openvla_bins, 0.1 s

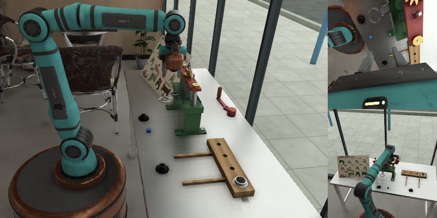R 32 -151 1277, -5 86 51, 100 1 8, 54. Base. Camera 810, 5 -86 -50

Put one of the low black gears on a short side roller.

126 146 121 127 126 127 126 128 128 128
